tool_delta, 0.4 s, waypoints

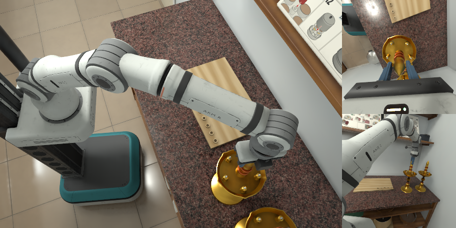R 206 720 211, 0 100 0, 99 0 14, 38. Base. Camera 1060, -2 89 45, 100 2 0

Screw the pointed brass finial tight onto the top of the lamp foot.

R500500500500500396500 B500500500
